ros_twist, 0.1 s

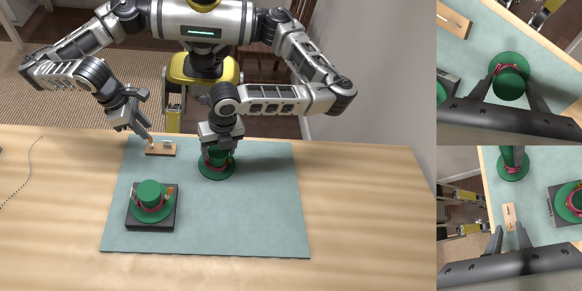R 368 -128 964, -5 42 -91, 100 6 -3, 28. L 399 75 923, 0 0 -100, -33 94 0, 69. Base. Camera 845 50 1567, -59 3 -81, -4 100 7

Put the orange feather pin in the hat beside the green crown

right_twist: {linear: {x: 0.000, y: 0.000, z: 0.000}, angular: {x: 0.00, y: 0.00, z: 0.00}}
right_gripper: {position: 0.028}
left_twist: {linear: {x: -0.001, y: 0.001, z: 0.004}, angular: {x: -0.06, y: -0.06, z: 2.00}}
left_gripper: {position: 0.069}
cmd_vel: {linear: {x: 0.000, y: 0.000}, angular: {z: 0.00}}
